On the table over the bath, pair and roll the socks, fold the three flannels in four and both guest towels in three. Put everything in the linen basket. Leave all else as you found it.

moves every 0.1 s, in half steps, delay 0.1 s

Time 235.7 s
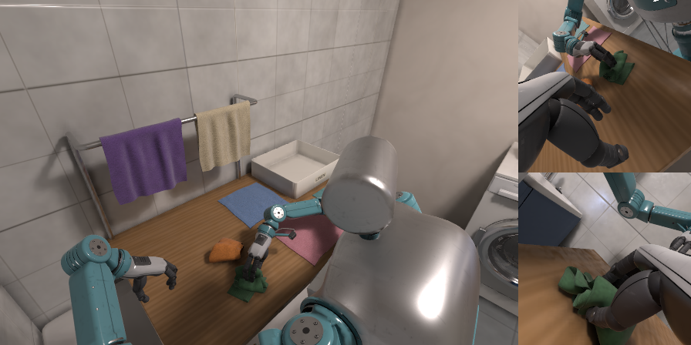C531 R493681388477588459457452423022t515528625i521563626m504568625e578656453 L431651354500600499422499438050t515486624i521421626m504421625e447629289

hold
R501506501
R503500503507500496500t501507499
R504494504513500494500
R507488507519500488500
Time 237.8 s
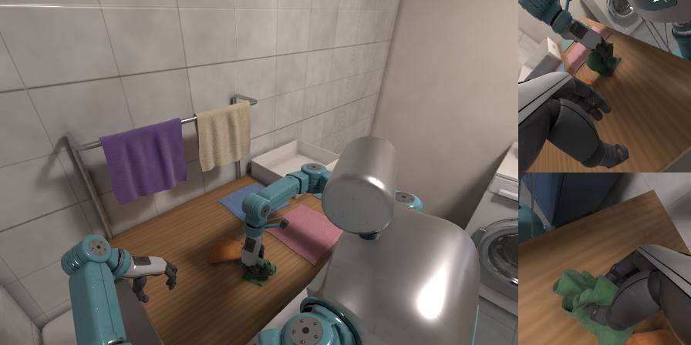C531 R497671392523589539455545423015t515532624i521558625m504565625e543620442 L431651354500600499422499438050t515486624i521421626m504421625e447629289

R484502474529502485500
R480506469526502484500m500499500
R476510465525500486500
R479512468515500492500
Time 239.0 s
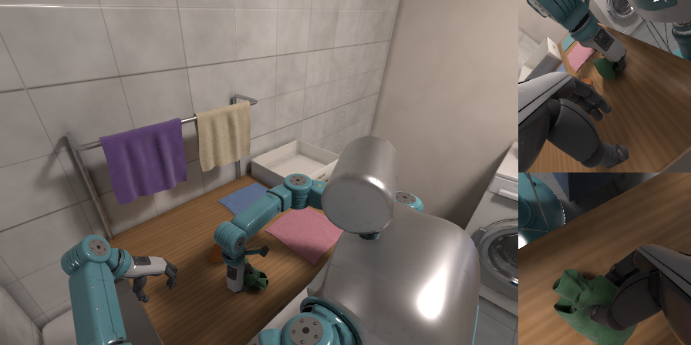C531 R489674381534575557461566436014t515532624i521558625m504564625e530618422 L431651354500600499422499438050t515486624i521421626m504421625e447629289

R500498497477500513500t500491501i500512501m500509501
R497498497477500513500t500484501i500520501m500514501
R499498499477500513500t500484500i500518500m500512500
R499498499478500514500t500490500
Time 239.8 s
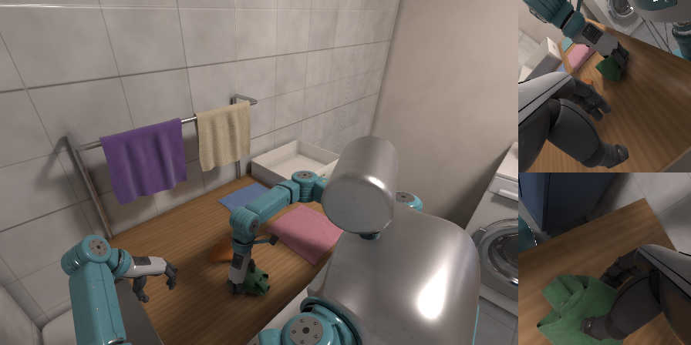C531 R488674379517594528451533419051t515514624i521580625m504579625e540625438 L431651354500600499422500438050t515486624i521421626m504421625e447629289

R499500499488500508500
R500500500494500503500
hold
R500500500
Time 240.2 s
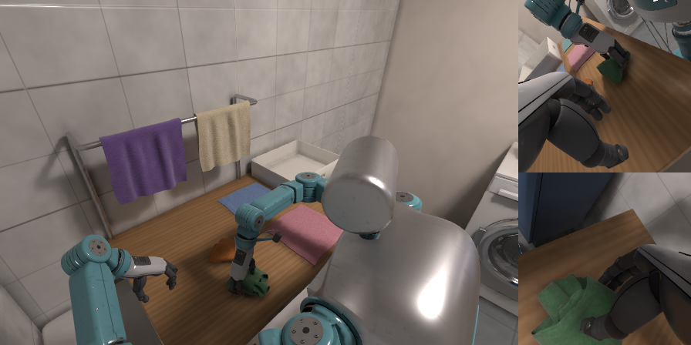C531 R488674378512597520450524417051t515514625i521580625m504579625e542627440 L431651354500600499422500438050t515486624i521421626m504421625e447629289

hold
hold
R501488501497500503500t500495500i500505500m500505500
R501476501491500505500t500490500i500510500m500511500
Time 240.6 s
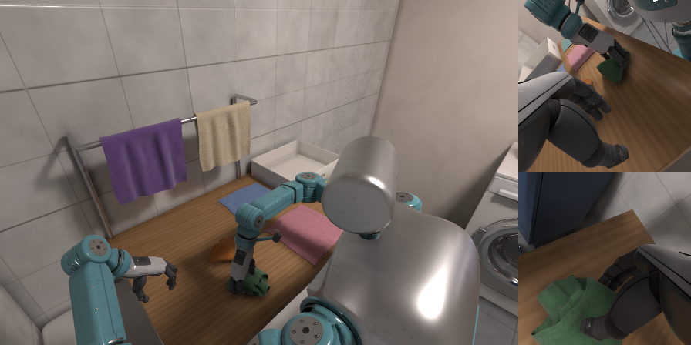C531 R488673378512597519450523417053t515513625i521581625m504581625e543627440 L431651354500600499422499438050t515486624i521421626m504421625e447629289

R503464503485500508500t500486500i500513500m500514500
R503458503482502510500t500490500e523494525
R505454509481504512500
R509452516481506512500m500501500
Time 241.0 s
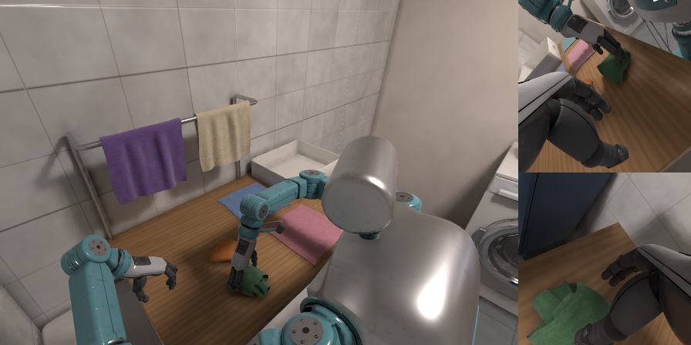C531 R488665379504600508447509416079t515500625i521594626m504594625e548626446 L431651354500600499422500438050t515486624i521421626m504421625e447629289

R514458525482508510500
R518464532484510512500
R525476540484510512500
R529488544482510510500
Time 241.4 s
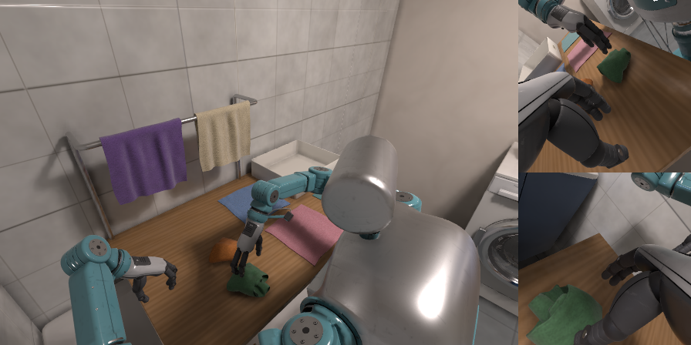C531 R492657385495600495441493419080t515499625i521594626m504594625e558628454 L431651354500600499422500438050t515486624i521421626m504421625e447629289

R527500545482510510500
R527508545485510511500
R525512540490508509500
R521514532493506507500
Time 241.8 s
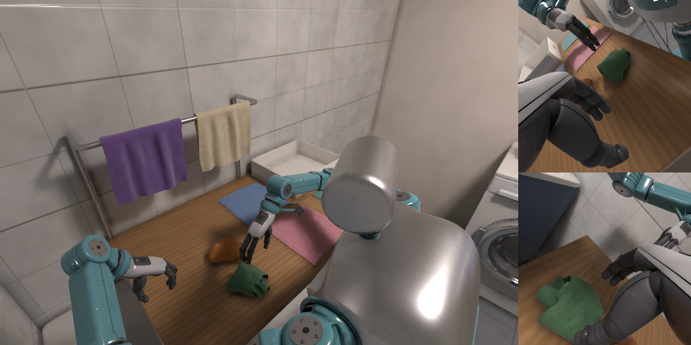C531 R497658394486598485437480425080t515499625i521594626m504594625e574635460 L431651354500600499422500438050t515486624i521421626m504421625e447629289

R516514524493504504500
R509512516
R505506509499502501500
hold
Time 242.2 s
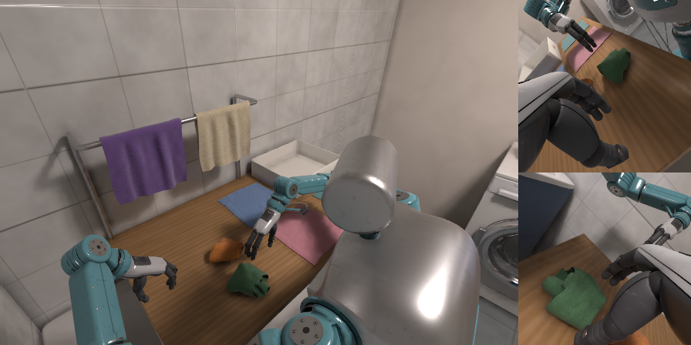C531 R500660397484597482436476427080t515499625i521594626m504594625e580637462 L431651354500600499422500438050t515486624i521421626m504421625e447629289

R500500500
hold
R499502499t500497500i500504500m500503500
R495506491500496500500
R491510484499492501500i500502500
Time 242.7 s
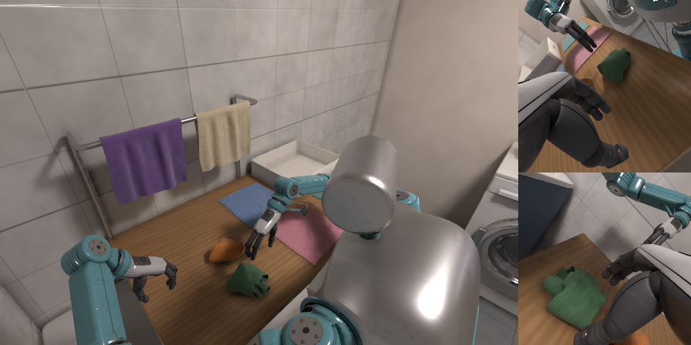C531 R499660397484597482437475427085t515497625i521597625m504596625e579638462 L431651354500600499422499438050t515486624i521421626m504421625e447629289

R487518477499488501500
R485524471499486501500e472512487
R485532468497482500500e470516484
R486538472496480501500
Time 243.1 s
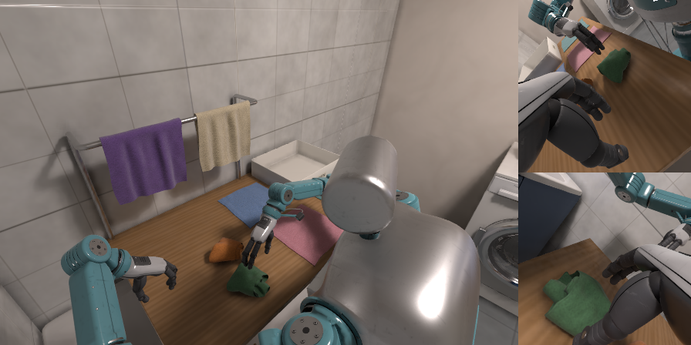C531 R496665391485597478445474421086t515496625i521597626m504597625e574641459 L431651354500600499422499438050t515486624i521421626m504421625e447629289

R488544481497484503500
R492546485497488503500
R495544491497494503500
R497538497497498503500
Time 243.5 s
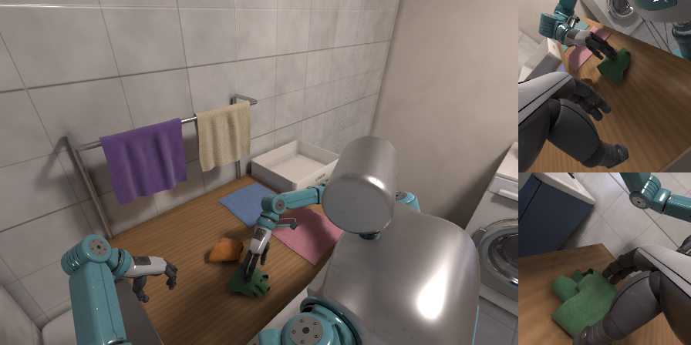C531 R494675387486596475453471417086t515496625i521597626m504597625e572647455 L431651354500600499422499438050t515486624i521421626m504421625e447629289

R499528499497500503500
R500522500
hold
R500504500
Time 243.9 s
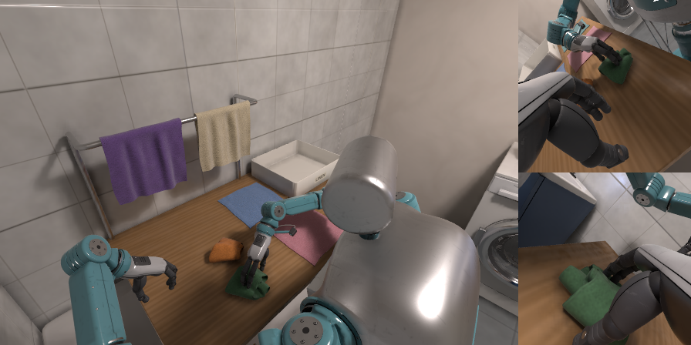C531 R494679387485595473453469417086t515496625i521597626m504597625e573650454 L431651354500600499422499438050t515486624i521421626m504421625e447629289

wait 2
R500502500499500501500t500504500i500495500m500495500
R499504499
Ri500496500m500495500
R499504496t500505500i500496500m500495500
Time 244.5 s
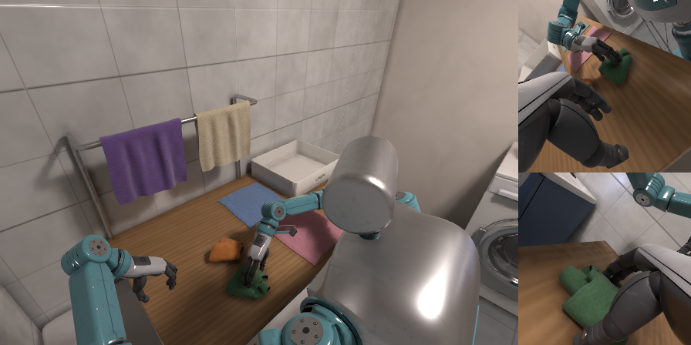C531 R494679387484595473454469417080t515498624i521593626m504593625e573650454 L431651354500600499422499438050t515486624i521421626m504421625e447629289

R499506496497500500500t500505500i500495500m500495500
Rt500505500m500495500
R497506497t500506500i500495500m500495500
R497506494499500501500t500506500i500495500m500495500
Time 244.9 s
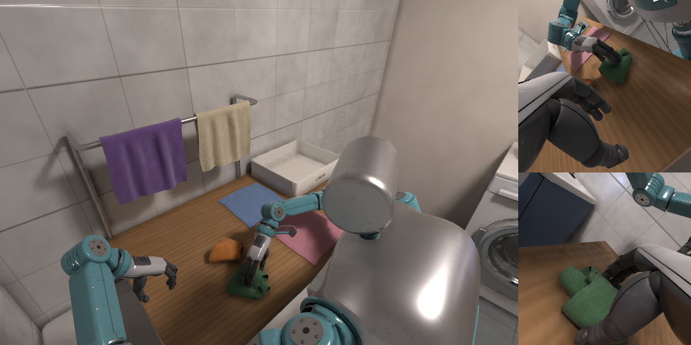C531 R494679387485595473453469417072t515501624i521588625m504588625e572650454 L431651354500600499422499438050t515486624i521421626m504421625e447629289

Rt500506500i500495500m500495500
R499506496t500506500i500495500m500495500
Rt500506500i500495500m500495500
R499506496499500501500t500506500i500495500m500495500
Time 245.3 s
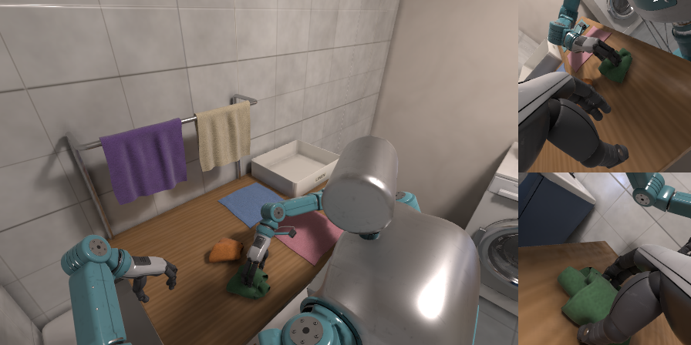C531 R494680386484595473453468417060t515507624i521582625m504582625e572651454 L431651354500600499422499438050t515486624i521421626m504421625e447629289

Rt500506500i500495500m500495500
R499506496497500500500t500506501i500495500m500495500
Rt501506501i500495500m500495500
R499506496499500501500i500495500m500495500
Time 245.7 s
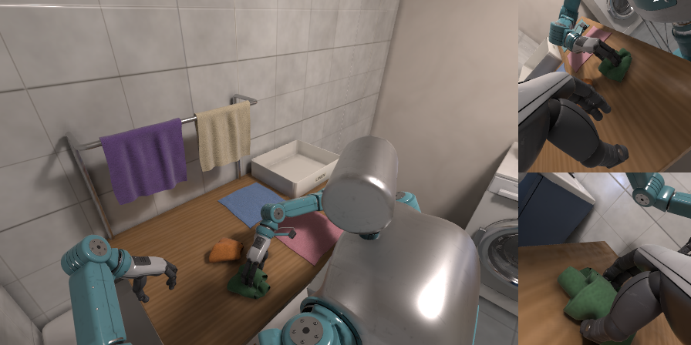C531 R493680385484595472453467418048t515513624i521577626m504576625e572651453 L431651354500600499422499438050t515486624i521421626m504421625e447629289

Rt500505500i500494500m500495500
R499506496t500505500i500494500m500495500
R499506496t500505500i500494500m500495500
R499506496497500500500t500505500i500494500m500495500
